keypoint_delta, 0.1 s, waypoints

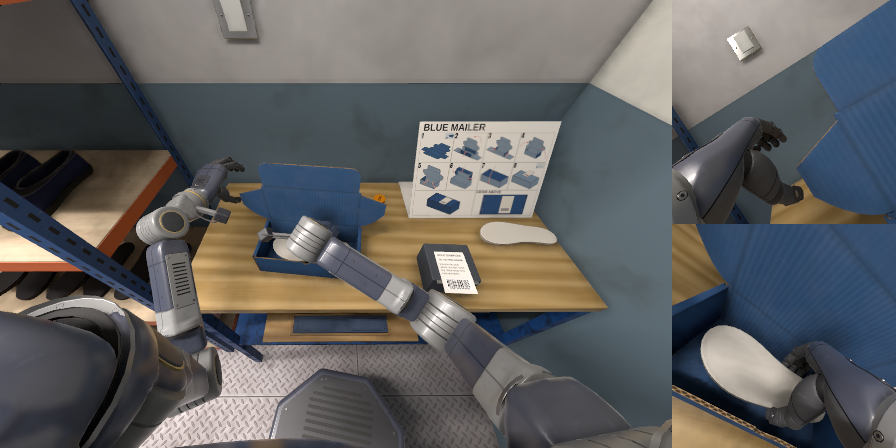R -51 547 361, 0 100 0, 12 0 99, 60, tips 15 9 124, 21 83 125, 4 84 125, -12 84 122, -28 80 109. L -276 421 498, 20 74 65, -7 67 -74, 71, tips 14 -4 125, 21 -89 125, 4 -90 125, -13 -90 122, -27 -91 108. Base. Camera 588, 0 77 64, 100 0 0

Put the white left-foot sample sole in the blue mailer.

R501520500500499515497499485t500520498i500488499m500494499r499496500l500500500 L502500499498497505496503498t500500500i500500500r500500500l500500500 B500500500
